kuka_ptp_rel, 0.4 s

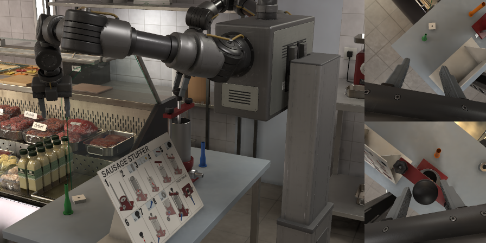R joints 114 28 -111 129 -57 -2 -47, 453 -122 381, 17 25 -95, 83 -56 0, 58. L joints 121 61 -122 99 -62 18 -98, 549 415 412, 24 -28 -93, -76 -65 0, 60. Torso joints 935. Base. Camera -587 1459 842, 52 -80 -29, -84 -54 0

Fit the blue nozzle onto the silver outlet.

R: PTP_REL {A1 1.08, A2 0.68, A3 0.86, A4 -0.05, A5 -0.06, A6 1.95, A7 0.61}
L: PTP_REL {A1 0.05, A2 0.04, A3 0.01, A4 0.08, A5 -0.03, A6 -0.02, A7 0.03}
